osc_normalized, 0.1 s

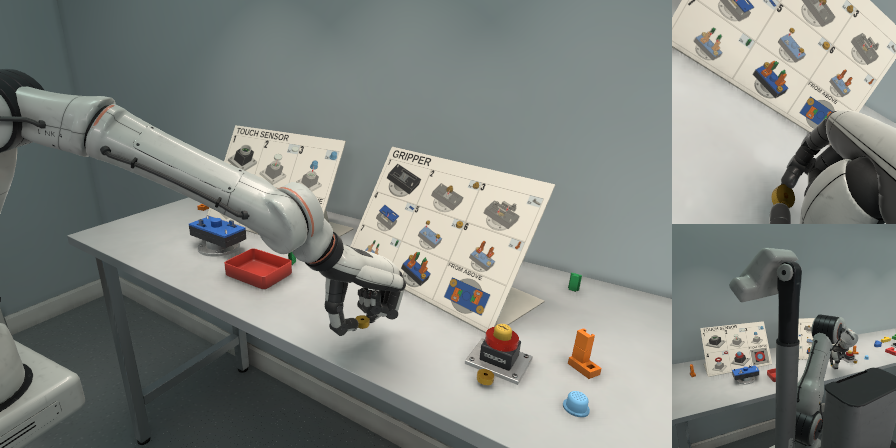R 459 -557 33, 5 -3 -100, 87 -49 6, 10, tips 24 43 155, 25 86 156, 9 64 89, -14 60 80, -31 59 72. Base. Camera -186 -874 521, 80 47 -37, 50 -87 -1

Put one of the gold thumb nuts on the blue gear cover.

[0.018, 0.046, 0.063, 0.001, 0.001, -0.014, 1.00, 0.000, 0.000, 0.000, 0.000, 0.000, 0.000, 0.000, 0.000, 0.000, -0.005, 0.009, -0.005, 0.000, 0.000, 0.000, 0.000, 0.000, 0.000]
